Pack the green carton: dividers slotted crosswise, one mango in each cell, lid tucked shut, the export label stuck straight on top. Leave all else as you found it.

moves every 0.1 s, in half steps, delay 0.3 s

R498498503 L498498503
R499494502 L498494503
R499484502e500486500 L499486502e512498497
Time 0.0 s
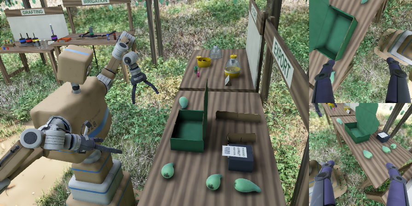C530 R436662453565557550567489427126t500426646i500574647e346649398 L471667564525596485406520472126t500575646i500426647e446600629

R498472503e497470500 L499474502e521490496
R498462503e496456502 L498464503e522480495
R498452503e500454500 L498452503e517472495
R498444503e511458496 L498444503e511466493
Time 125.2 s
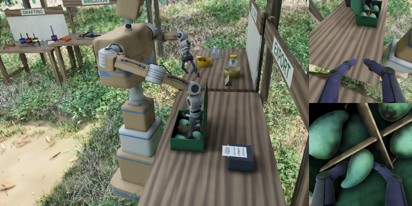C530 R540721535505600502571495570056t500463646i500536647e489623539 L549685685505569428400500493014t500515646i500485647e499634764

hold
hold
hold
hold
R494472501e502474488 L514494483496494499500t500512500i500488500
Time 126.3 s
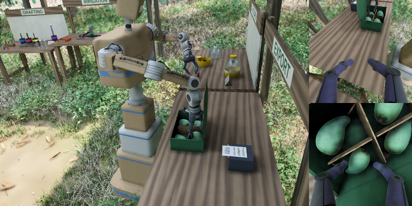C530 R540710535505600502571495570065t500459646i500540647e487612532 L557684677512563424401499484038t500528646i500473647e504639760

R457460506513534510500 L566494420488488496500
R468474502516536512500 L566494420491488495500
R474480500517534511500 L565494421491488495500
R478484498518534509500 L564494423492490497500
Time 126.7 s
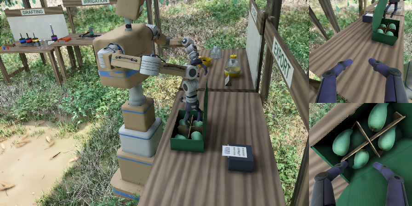C530 R533697536503600505582495557065t500459646i500540647e481605524 L572683662522554419404499473040t500528646i500472647e513648749

R483486499519534508500 L560492428495490496500
R487488497518534507500 L549492439497492498500
R489488494519534505500 L536492455498494499500
R490488497520534503500 L517494475
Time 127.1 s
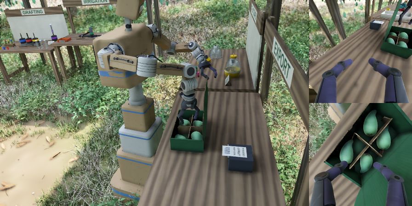C530 R528693537498599517594496534065t500459646i500540647e478605520 L586683646529548417406499466040t500528646i500472647e523655734

R490488497519534502500
R492488497519534502500
R494490495520534501500e476508479
R495492496520534498500
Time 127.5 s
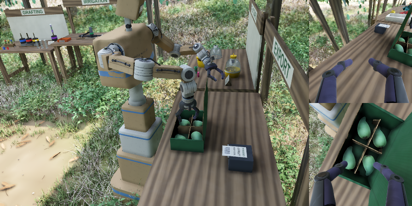C530 R527691536501595530599496509065t500459646i500540647e474607516 L593682638532547418407500463040t500528646i500472647e527656728

R495490496518532497500
R495490496519534495500
R495490496519534495500
R498490496518534494500
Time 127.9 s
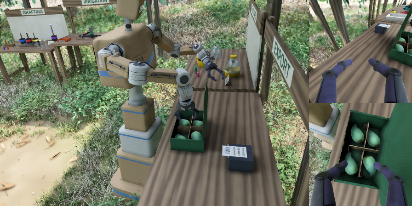C530 R527689536510591541599496485065t500459646i500540647e466610510 L593682638533547418407500463040t500528646i500472647e526656728

R500490497519534492500
R500490497517534491500
R500490497517536491500
R501488498516536490500
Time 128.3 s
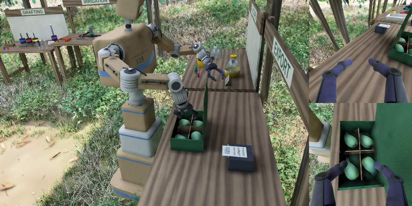C530 R527687535524584548592496461065t500459646i500540647e456615505 L593682638533547418407500463040t500528646i500472647e526656728

R503488500514534488500
R503488500513534487500
R504488498513536487500
R504490498514536486500
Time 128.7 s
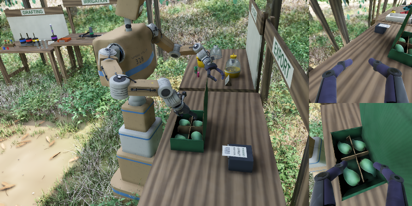C530 R528686534541576550579497439065t500459646i500540647e444620501 L593682638533547418407500463040t500528646i500472647e527656728

R506490499512534484500
R507488501510534485500
R507488501510534485500
R509488502508534483500e472508500 L499498502
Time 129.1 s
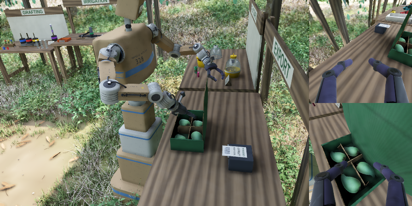C530 R530684534560567544561497421065t500459646i500540647e432623500 L593682638533547418407500463040t500528646i500472647e527656728

R507488501507534485500
R506490502506530487500
R503492502505522491500
R502494501502510494500
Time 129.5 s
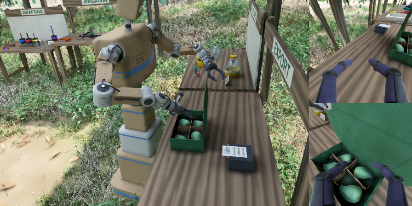C530 R532681533575558531540497408065t500459646i500540647e426625500 L593682638533547418407500463040t500528646i500472647e527656728

R500496500500504497500
hold
hold
hold
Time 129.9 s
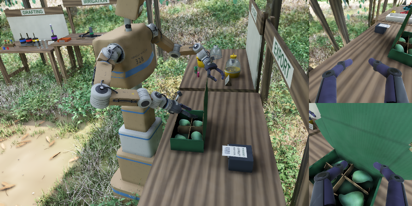C530 R534680533582553522528498404065t500459646i500540647e425627500 L593682638533547418407500463040t500528646i500472647e527656728

hold
R498498503 L499498502
R499498504 L500498503
hold
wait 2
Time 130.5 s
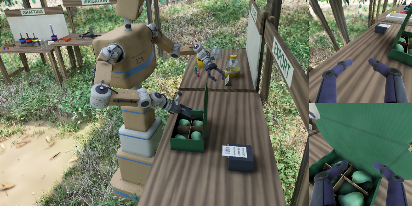C530 R534680533582553522527497404065t500459646i500540647e425627500 L593682638533547418407500463040t500528646i500472647e527656728

B499498501
B497491503
B494480507
R495498496 B491469512
B488460516
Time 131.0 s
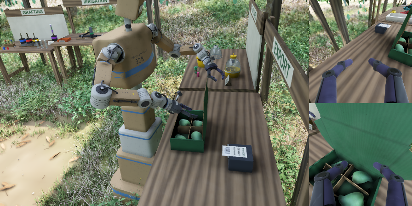C530 R534680533582553522528497404065t500459646i500540647e424627499 L593682638533547418407500463040t500528646i500472647e525656727

B486452518
B484447520
B483442522
B483441523
